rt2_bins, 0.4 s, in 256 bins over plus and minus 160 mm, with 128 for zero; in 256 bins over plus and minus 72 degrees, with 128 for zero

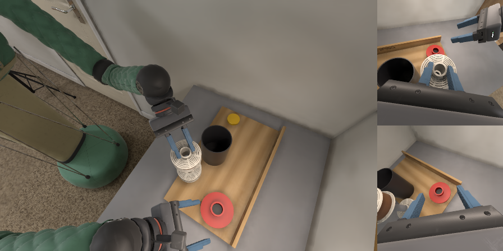R 1004 -260 201, 64 36 -68, 49 -87 0, 80. L 922 -95 234, 50 -55 -67, -74 -67 0, 34. Camera 1010 -261 719, -18 45 -88, 96 26 -6

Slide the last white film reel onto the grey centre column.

0 128 128 128 128 128 128 70 128 128 124 128 128 128 255
